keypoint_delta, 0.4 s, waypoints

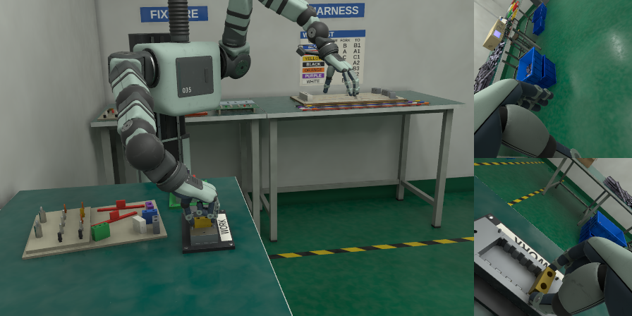R -82 371 839, -1 97 23, 99 -3 14, 18, tips 12 18 105, 13 61 106, 5 37 55, -8 35 49. L 311 180 1356, 0 100 0, -66 0 75, 81, tips 13 10 103, 18 -89 104, 3 -89 105, -11 -90 102. Base. Camera 416, -1 27 96, 100 3 0

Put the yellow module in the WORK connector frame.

R500499503517501493488502489t501507499i500493499m500500500r500500500 L500500500500500500500500500 B500500500
